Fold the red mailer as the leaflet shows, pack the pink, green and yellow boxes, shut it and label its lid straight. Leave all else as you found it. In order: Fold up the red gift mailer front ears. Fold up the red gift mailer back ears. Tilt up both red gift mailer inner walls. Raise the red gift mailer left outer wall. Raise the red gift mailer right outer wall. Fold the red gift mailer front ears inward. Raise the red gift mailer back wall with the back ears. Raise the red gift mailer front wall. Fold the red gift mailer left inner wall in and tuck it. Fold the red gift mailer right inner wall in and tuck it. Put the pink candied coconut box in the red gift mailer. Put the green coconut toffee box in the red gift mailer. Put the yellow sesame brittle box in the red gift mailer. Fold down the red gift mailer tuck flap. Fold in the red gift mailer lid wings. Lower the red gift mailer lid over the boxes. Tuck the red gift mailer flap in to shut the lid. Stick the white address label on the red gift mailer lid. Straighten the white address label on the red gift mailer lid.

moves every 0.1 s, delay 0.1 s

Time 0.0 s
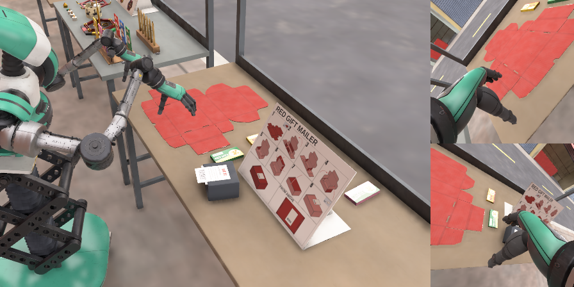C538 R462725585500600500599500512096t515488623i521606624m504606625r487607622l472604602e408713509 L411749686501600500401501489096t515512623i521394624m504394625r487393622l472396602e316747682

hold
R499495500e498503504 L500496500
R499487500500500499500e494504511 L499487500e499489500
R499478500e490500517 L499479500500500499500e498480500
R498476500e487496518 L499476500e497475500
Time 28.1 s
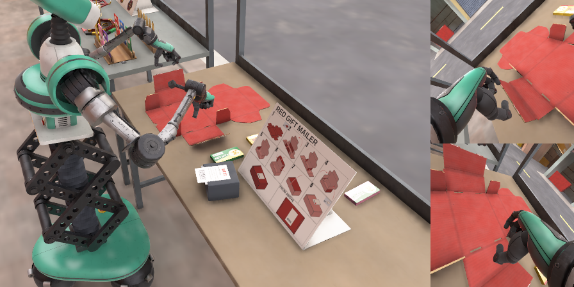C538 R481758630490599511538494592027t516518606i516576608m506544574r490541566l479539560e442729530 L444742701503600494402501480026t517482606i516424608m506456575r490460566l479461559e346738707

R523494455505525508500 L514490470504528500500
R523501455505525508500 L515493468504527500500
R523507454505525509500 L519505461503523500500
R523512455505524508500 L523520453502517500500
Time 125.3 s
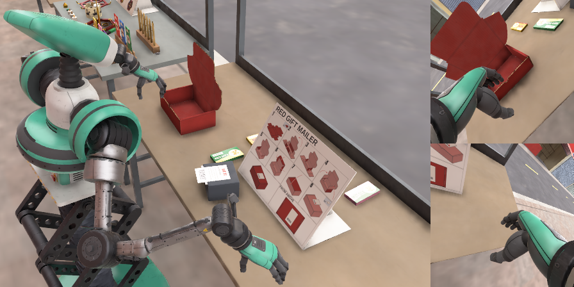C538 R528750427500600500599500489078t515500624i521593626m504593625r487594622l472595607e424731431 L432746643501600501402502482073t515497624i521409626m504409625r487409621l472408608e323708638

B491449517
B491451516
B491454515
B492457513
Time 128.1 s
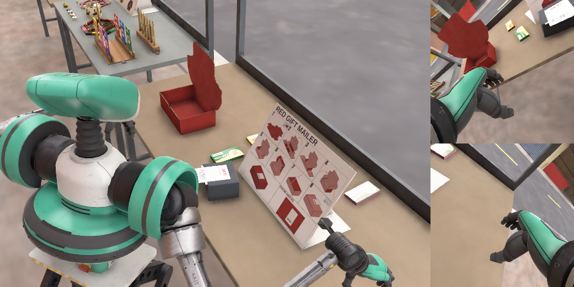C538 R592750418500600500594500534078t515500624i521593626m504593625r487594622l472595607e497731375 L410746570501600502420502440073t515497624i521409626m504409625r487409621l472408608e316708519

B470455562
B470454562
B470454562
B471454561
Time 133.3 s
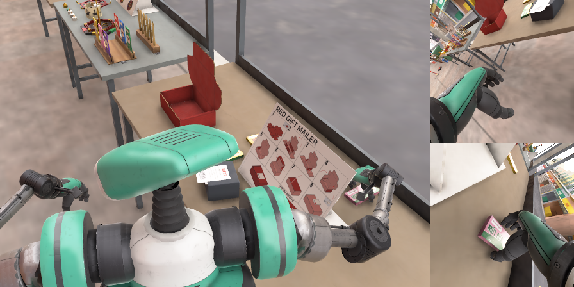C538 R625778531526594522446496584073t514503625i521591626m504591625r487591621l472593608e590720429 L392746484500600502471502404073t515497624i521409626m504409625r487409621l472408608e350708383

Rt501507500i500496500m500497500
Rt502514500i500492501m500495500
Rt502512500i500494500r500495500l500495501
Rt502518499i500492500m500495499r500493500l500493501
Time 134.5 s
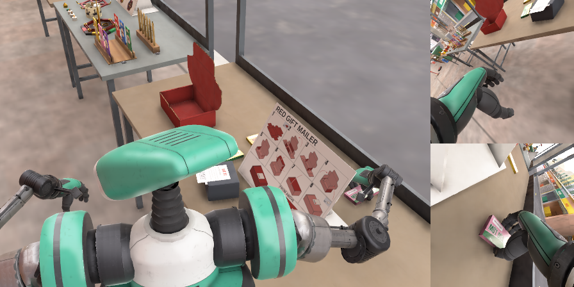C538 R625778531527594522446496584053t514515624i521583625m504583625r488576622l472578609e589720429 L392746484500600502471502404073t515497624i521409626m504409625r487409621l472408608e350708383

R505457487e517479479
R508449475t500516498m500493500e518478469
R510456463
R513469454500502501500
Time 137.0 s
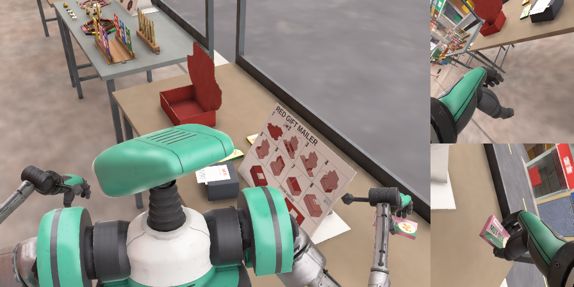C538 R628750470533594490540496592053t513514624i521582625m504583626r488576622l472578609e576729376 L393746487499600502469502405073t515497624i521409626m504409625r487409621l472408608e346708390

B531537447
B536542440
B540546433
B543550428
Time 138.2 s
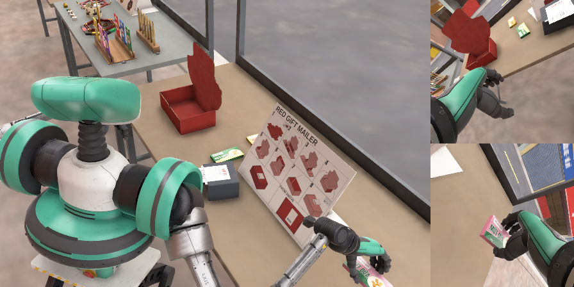C538 R593750424521594473585496553053t513514624i521582625m504583626r488576622l472578609e499729375 L408746571501600501421502439073t515497624i521409626m504409625r487409621l472408608e315708514

B535542441
B530536448
B525530457
R501501499 B519524466
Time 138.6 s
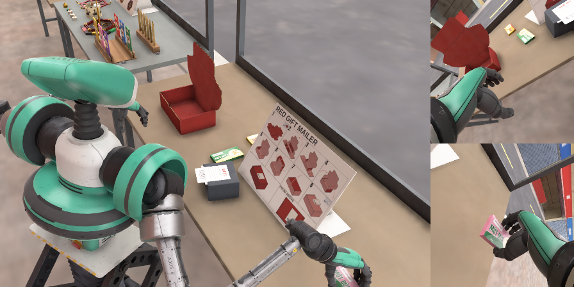C538 R580750417517594470592496539053t513514624i521582625m504583626r488576622l472578609e477729384 L420746590501600501412502452073t515497624i521409626m504409625r487409621l472408608e321708552

B513517476
Rt502517498m500493498 B507509487
B503505496
B502507498
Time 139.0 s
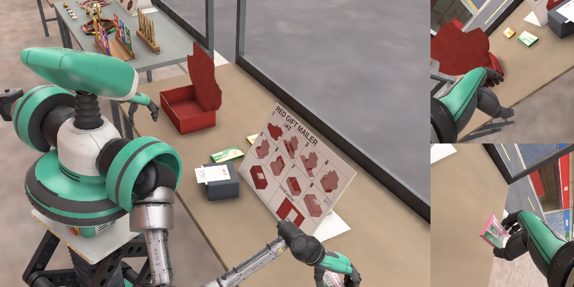C538 R572750413514594468595496531053t513514624i521582625m504583626r488576622l472578609e469729388 L429746600501600501408501461073t515497624i521409626m504409625r487409621l472408608e325708568

B504514497
B507522495
B510530493
B512537490
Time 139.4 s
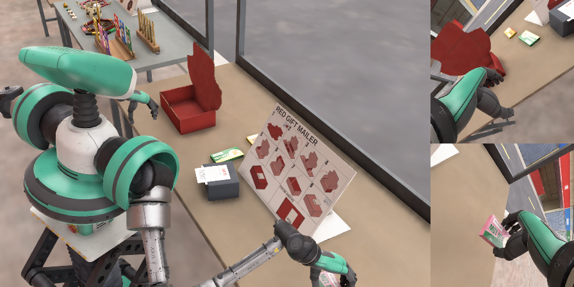C538 R569751415514594469595496530053t514514624i521582625m504582625r488576622l472578609e465729392 L428746604501600502408502461073t515497624i521409626m504409625r487409621l472408608e323708574

B514544489
B516550487
Rt500516498 B518556486
B519561484
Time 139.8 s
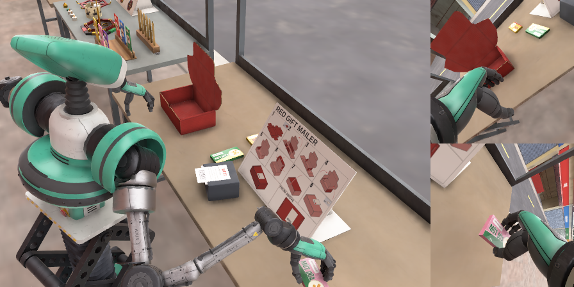C538 R559750424513594468596496527053t514514624i521582625m504582625r488576622l472578609e453729406 L423746617501600501407502464073t515497624i521409626m504409625r487409621l472408608e316708592

B521565483
B522568482
B523570482
B523571482
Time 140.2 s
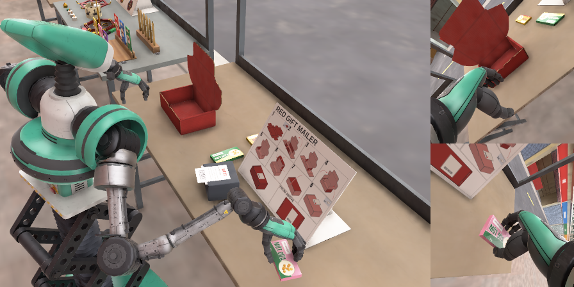C538 R540750442511594468597496522053t513514624i521582625m504582625r488576622l472578609e435729427 L414746642501600501405502469073t515497624i521409626m504409625r487409621l472408608e307708619

B524572482
B524572482
B523570481
B522568482
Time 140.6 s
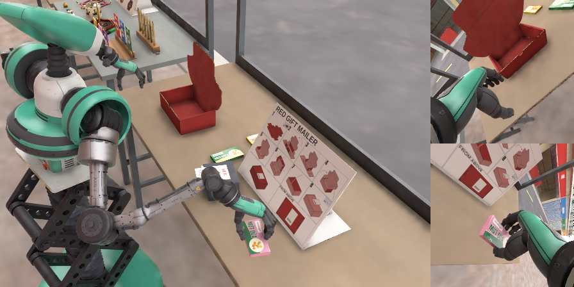C538 R524750460510594467598496518053t513514624i521582625m504582625r488576622l472578609e416729452 L407746664501600501404502473073t515497624i521409626m504409625r487409621l472408608e299708651

B521565483
B520561485
B518556485
B516551487
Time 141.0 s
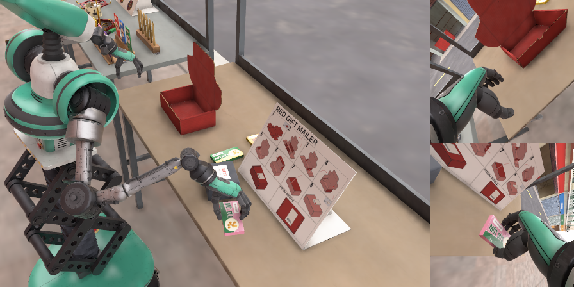C538 R506750481508594466599496512053t513514624i521582625m504582625r488576622l472578609e400729476 L401746692501600501402502479073t515497624i521409626m504409625r487409621l472408608e293708680

B514545488
B512538490
B510531492
B508523494
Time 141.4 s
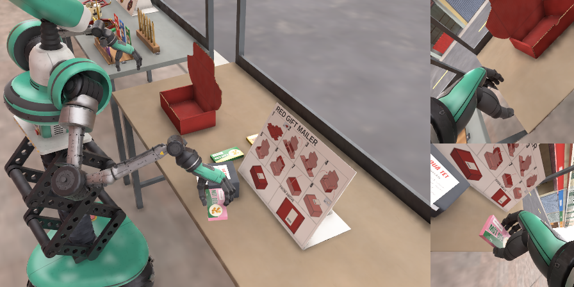C538 R496750494507594466600496509053t513514624i521582625m504582625r488576622l472578609e390729493 L398746709502600501402502482073t515497624i521409626m504409625r487409621l472408608e290708701

B505515496
B502507498
hold
hold
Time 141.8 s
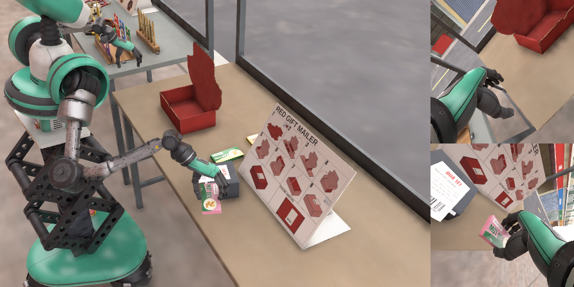C538 R492750500506594466600496507053t513514624i521582625m504582625r488576622l472578609e386729500 L397746715501600501401502483073t515497624i521409626m504409625r487409621l472408608e289708708

hold
hold
hold
hold
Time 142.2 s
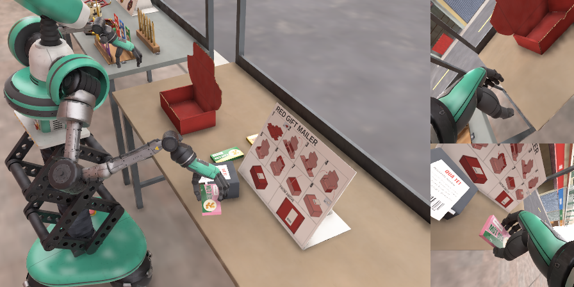C538 R492750499506594466600496507053t513514624i521582625m504582625r488576622l472578609e386729500 L397746715501600501401502483073t515497624i521409626m504409625r487409621l472408608e289708708

hold
R507498531500497500500
R514496564500495500500
R519494582500493500500
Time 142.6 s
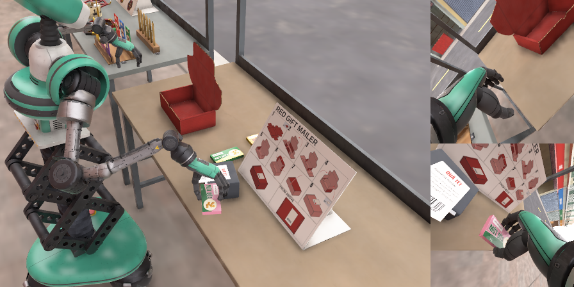C538 R493750503507594466600496509053t513514624i521582625m504582625r487576622l472578609e388729500 L397746715501600501401502483073t515497624i521409626m504409625r487409621l472408608e289708708

R518495581500493500500
R514495581500493500500e550487502
R509495580500493500500e552481503
R502496581501493500500
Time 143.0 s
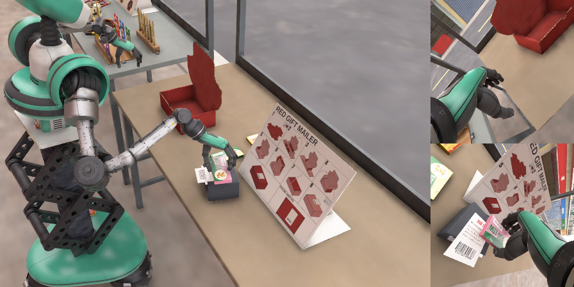C538 R501748536510594467598496518053t513514624i521582625m504582625r487576622l472578609e406726500 L397746715501600501401502483073t515497624i521409626m504409625r487409621l472408608e289708708

R495498580501493499500
R488499573501493499500
R483500564501494500500e540483519
R480501561501495501500e531508531
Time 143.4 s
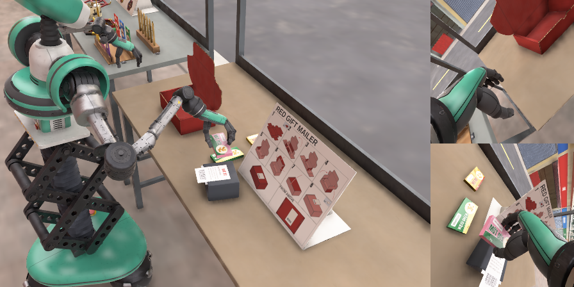C538 R501747565513594467596496526053t513514624i521582625m504582625r487576622l472578609e428716504 L397746715501600501401502483073t515497624i521409626m504409625r487409621l472408608e289708708

R476502566501494501500e525531546
R472501573502493500500
R470502576501493500500
R470502577501494500500
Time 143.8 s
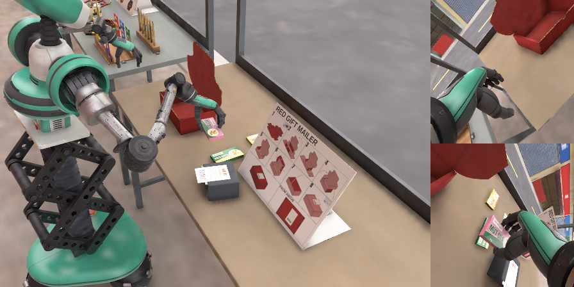C538 R491748595516594469594496535053t513514624i521582625m504582625r487576622l472578609e439725521 L397746715501600501401501483073t515497624i521409626m504409625r487409621l472408608e289708708

R470503578500495500500
R471503577500496500500
R471504576501497500500
R470505576
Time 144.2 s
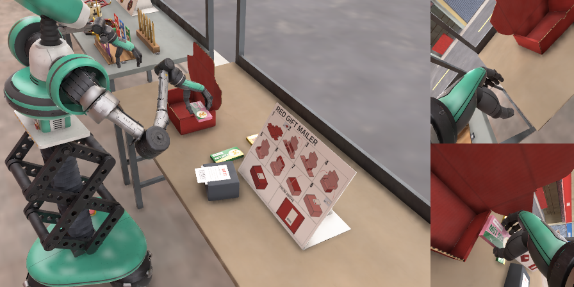C538 R479749627518594470591496542053t513514624i521582625m504582625r487576622l472578609e444735552 L397746715501600501401501483073t515497624i521409626m504409625r487409621l472408608e289708708

R470506576501499500500e490497570
R475505565
R486503536
R495501511
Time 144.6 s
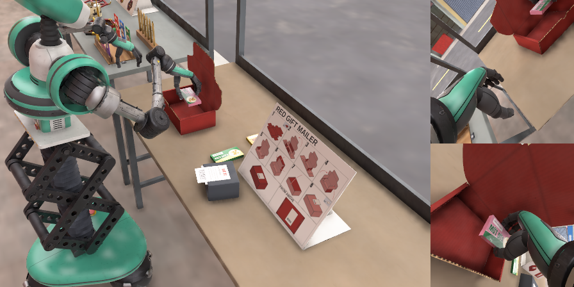C538 R467751658519594470590496543053t513514624i521582625m504582625r487576622l472578609e440734580 L397746715501600501401501483073t515497624i521409626m504409625r487409621l472408608e289708708

hold
hold
hold
R502521500
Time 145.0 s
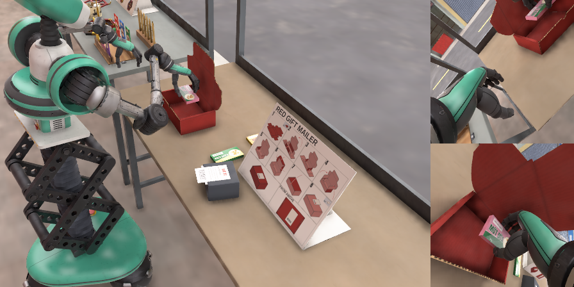C538 R466751660519594471590496543053t513514624i521582625m504582625r487576622l472578609e439734583 L397746715501600501401502483073t515497624i521409626m504409625r487409621l472408608e289708708

R503541501500499500500
R502552500
R501549499
R500538499
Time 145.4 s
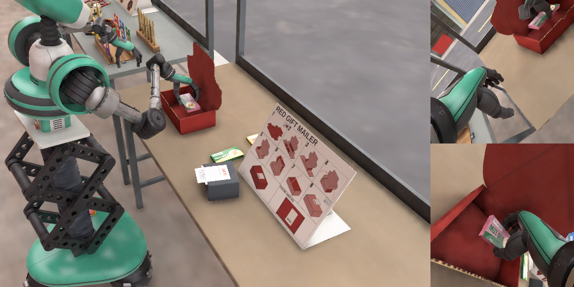C538 R467764661519594471590496544053t513514624i521582625m504582625r487576622l472578609e436738580 L397746715501600501401502483073t515497624i521409626m504409625r487409621l472408608e289708708

R500524499
R500512500e500500498
R500507499t500513499i500493500m501494499
R500502500t500504500i500498500m500498500
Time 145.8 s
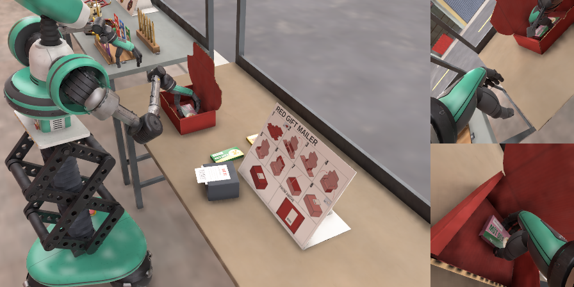C538 R467777661518594471590496544053t513514624i521582625m504582625r487576622l472578609e434741578 L397746715501600501401502483073t515497624i521409626m504409625r487409621l472408608e289708708

Rt500499500i500501500m500501500r500501500l500501500
Ri500501500m500501500r500502500l500502500
Rt501498500i500502500m500502500r500503500l500503500
Rt501497500i500502500m500502500r500503500l500503500
Rt501492500i500506500m500506500r500507500l500507500
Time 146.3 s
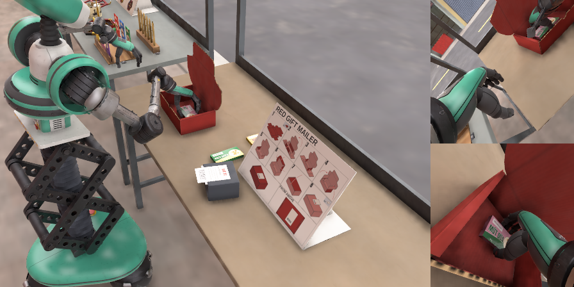C538 R467777661519594471590496544057t512513624i521584626m504584625r487577622l472580609e434741578 L397746715501600501401502483073t515497624i521409626m504409625r487409621l472408608e289708708

Rt502487500i500509500m500508500r500513500l500512499
Rt503487500i500506500m500505500
Rt504489500i500501500m500501500
Rt505493499
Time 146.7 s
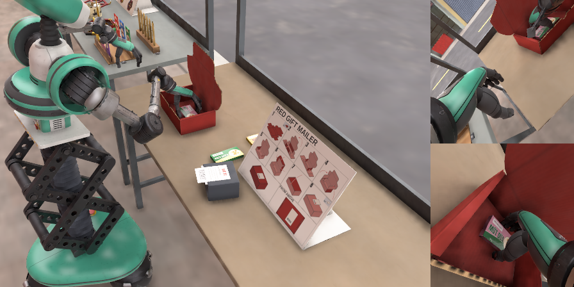C538 R467777661518594471590496544074t512503624i521592626m504592625r487589622l472592608e434741578 L397746715501600501401502483073t515497624i521409626m504409625r487409621l472408608e289708708

hold
Rt505498500
Rt504500500
Rt504501500
R500498500t504502500
R500486500t504503501
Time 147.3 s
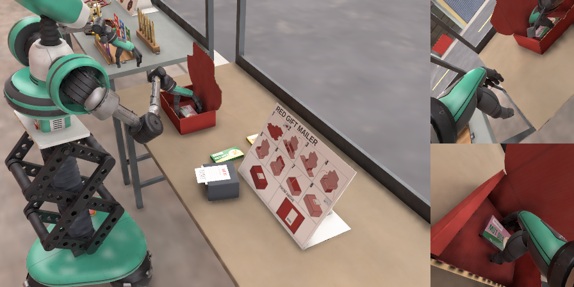C538 R467777661518594471590496544078t514498624i521591626m504591625r487591622l472592608e434741578 L397746715501600501401502483073t515497624i521409626m504409625r487409621l472408608e289708708

R500471500t503503501
R500459500t498503501
R500454499t497502500
R500454494
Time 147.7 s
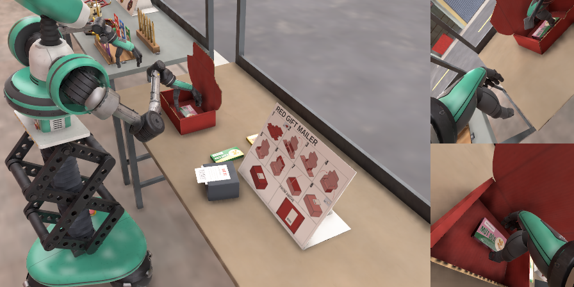C538 R467767661519594471590496544075t518501625i521591626m504591625r487591622l472592608e436739579 L397746715501600501401502483073t515497624i521409626m504409625r487409621l472408608e289708708

R503458485i500501500m500501500r500501500l500501500
R515473463e516495472
R527487442t500499500l500501499e517498448
R534496429m500501500r500501500e513499433
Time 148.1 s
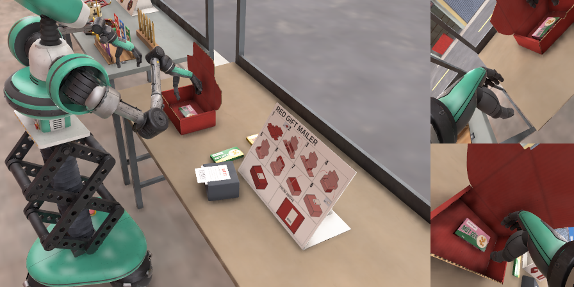C538 R469751654519594472590495544074t515502624i521591626m504591625r487592622l472593608e441735576 L397746715502600501401502483073t515497624i521409626m504409625r487409621l472408608e289708708

R534497427t500498500i500501500m500501500r500501500l500502499e507495430
R534497428
R533496430499499501500i500502500m500501500r500501500
R532497434499495502500m500501500r500501500
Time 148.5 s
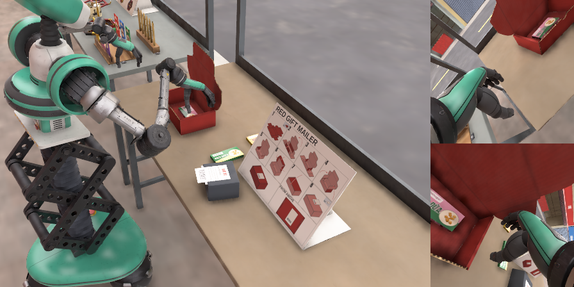C538 R483750624519594472590495544076t515501624i521592626m504592625r487593622l472595607e444734547 L397746715502600501401502483073t515497624i521409626m504409625r487409621l472408608e289708708

R530497441500489503500
R522498459501482504500
R513499478501476505500
R508500489501474506500
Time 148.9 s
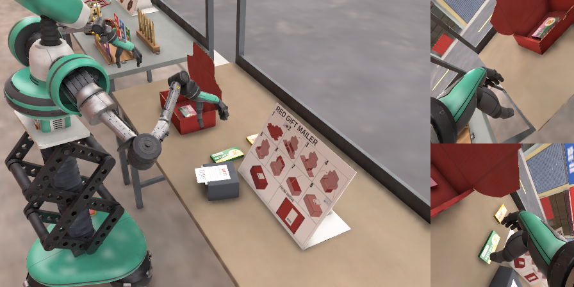C538 R494749601519595475582499557078t515501624i521593626m504593625r487593622l472595607e440722520 L397746715502600501401502483073t515497624i521409626m504409625r487409621l472408608e289708708

R508500492501473507500
R508500491501473507500
R508500491501473507500
R508500490502473507500
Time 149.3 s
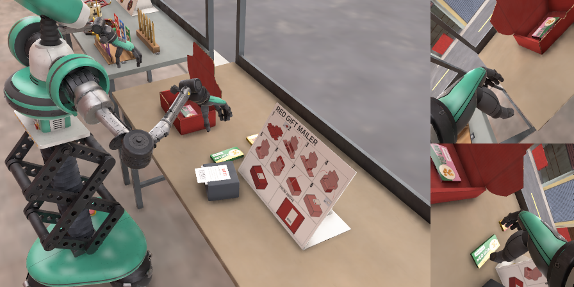C538 R498749597519597483555504584078t515501624i521593626m504593625r487593622l472595607e438711510 L397746715501600501401502483073t515497624i521409626m504409625r487409621l472408608e289708708

R509500491502473508500
R509500490502474508500
R508500491501473507500
R508501491501473507500
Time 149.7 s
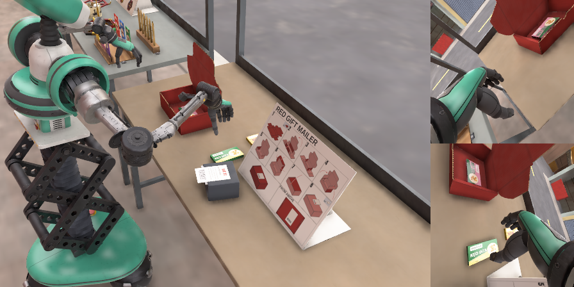C538 R501749594515599491524506597078t515501624i521593626m504593625r487593622l472595607e439709510 L397746715501600501401502483073t515497624i521409626m504409625r487409621l472408608e289708708

R508500491501473507500
R508500491501473507500
R509503491501473506500
R512515489501476506500
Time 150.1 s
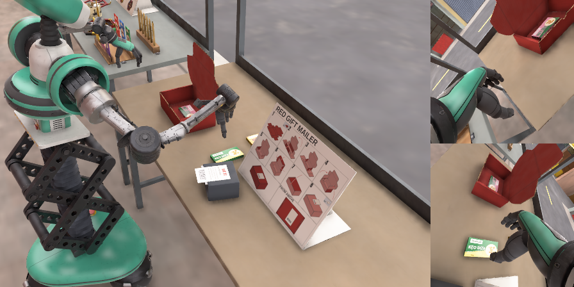C538 R504749590506600498480504598078t515501624i521593626m504593625r487593622l472595607e444713518 L397746715501600501401502483073t515497624i521409626m504409625r487409621l472408608e289708708

R514525488501481505500
R509521492500489503500
hold
hold
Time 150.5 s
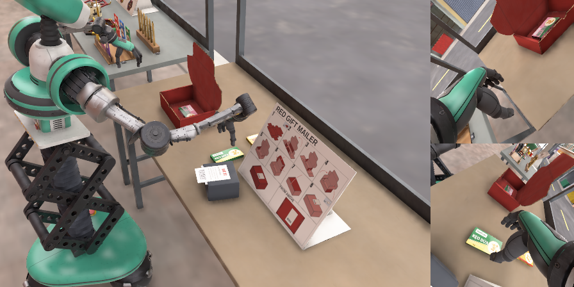C538 R508756586500600501455499589078t515501624i521593626m504593625r487593622l472595607e449716529 L397746715501600501401502483073t515497624i521409626m504409625r487409621l472408608e289708708

R499499499500500499500
hold
hold
R500520499
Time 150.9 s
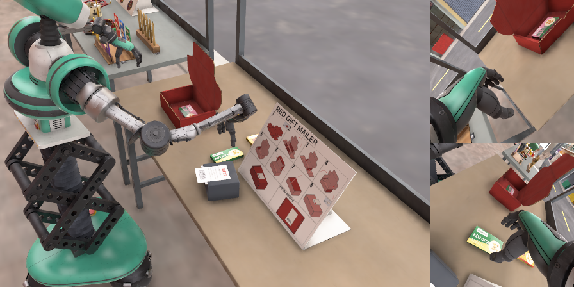C538 R508757586500600500454500589078t515501624i521593626m504593625r487593622l472595607e449716529 L397746715501600501401502483073t515497624i521409626m504409625r487409621l472408608e289708708

R499540498
R498546498
R500537499t500503500i500498500m500497500r500497500l500497501
R500527500i500499500m500499500
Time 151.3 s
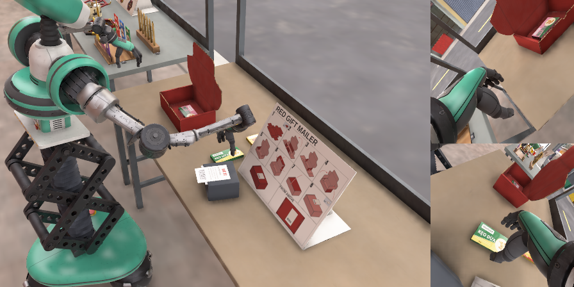C538 R508769585500600500454500589078t515501624i521593626m504593625r487593622l472595607e448720530 L397746715501600501401502483073t515497624i521409626m504409625r487409621l472408608e289708708

R499518500t500507500i500497500m500498500
R500509500t499500500i500501500
R500503500t500505500i500498500m500498500
Rt500498500m500499500l501498501
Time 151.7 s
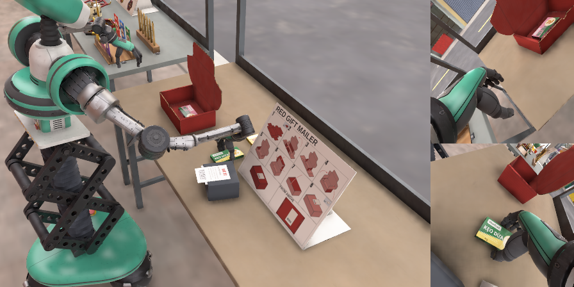C538 R508778585500600500454500589071t515505624i521591626m504591625r487591622l472592608e447722532 L397746715501600501401502483073t515497624i521409626m504409625r487409621l472408608e289708708

Rt500502500m500497500r500497500l500494501
Rt500506500i500494500m500492500r500492500l500490501
Rt500511500i500489500m500488500r500488500l500488501
Rt500511500i500489500m500488500r500488500l500494500
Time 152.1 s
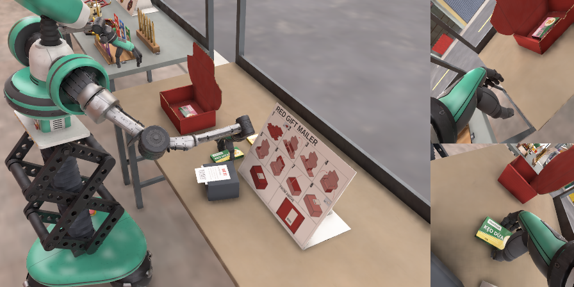C538 R508778585500600500454500589067t515507625i521589626m504587625r487588622l472586609e447722532 L397746715501600501401502483073t515497624i521409626m504409625r487409621l472408608e289708708

Rt500503500i500490500m500501500r500495500l500496500
Rt500503500i500502500m500501500r501500500l500501500
Rt500509499i500501500m500500499r501500500
Rt500515498i500499499m500496499r500499500
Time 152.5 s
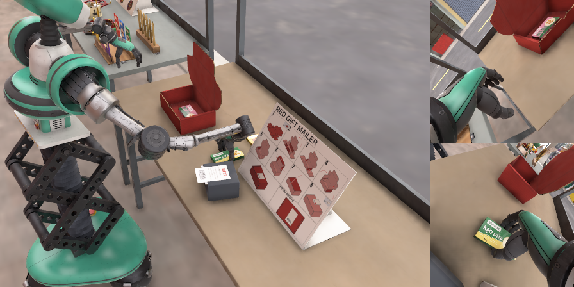C538 R508778585500600500454500589056t516510625i521580626m504581626r487579622l472579609e447722532 L397746715501600501401502483073t515497624i521409626m504409625r487409621l472408608e289708708

Rt500513498i500496499m500497499r500499500
Rt499513498i500492499m500494499l500497500
Rt499512499
hold
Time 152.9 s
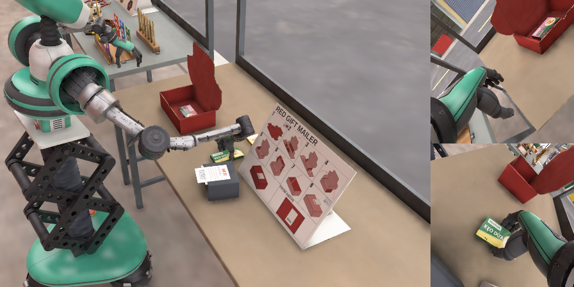C538 R508778585500600500454500589054t516514624i521582625m504582625r488581622l472579609e447722532 L397746715501600501401502483073t515497624i521409626m504409625r487409621l472408608e289708708

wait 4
R499499500
hold
hold
hold
R500471500
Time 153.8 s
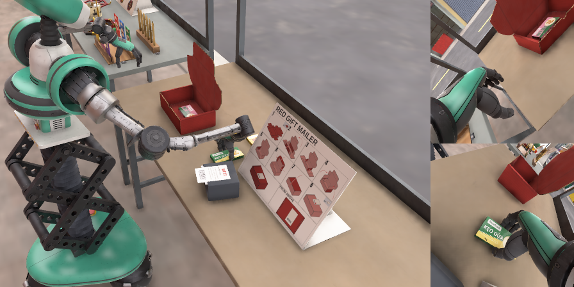C538 R508778585500600500454500589054t516513624i521582625m504581625r488581622l472578609e447722532 L397746715501600501401502483073t515497624i521409626m504409625r487409621l472408608e289708708

R500444500500501500500
R498432502500506500500e503479483
R495443504500512501500
R493464507500519501500
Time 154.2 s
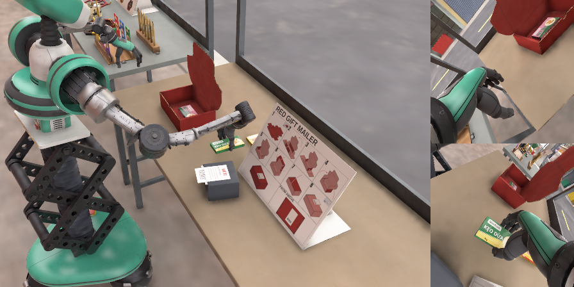C538 R508760586501600500457500590054t516513624i521582625m504581625r488581622l472578609e448717528 L397746715501600501401502483073t515497624i521409626m504409625r487409621l472408608e289708708

R493485508500523500500
R492497509500526500500
R492498509501526500500
R492497510501526500500
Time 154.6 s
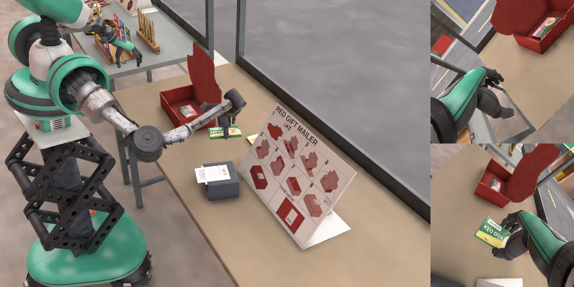C538 R505751588500600499481501598054t516513624i521582625m504581625r488581622l472578609e444714519 L397746715501600501401502483073t515497624i521409626m504409625r487409621l472408608e289708708

R492497510500526500500
R491498510500527500500
R491498510501527499500
R491497510501526499500
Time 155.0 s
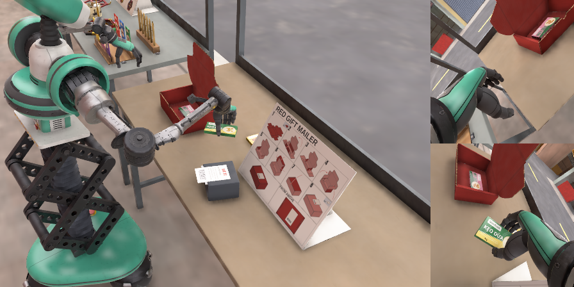C538 R501750592500600499524501597054t516513624i521582625m504581625r488581622l472578609e439710511 L397746715501600501401502483073t515497624i521409626m504409625r487409621l472408608e289708708

R492497510501526500500
R492497510500526500500
R492498510500527500500
R492498509500527500500
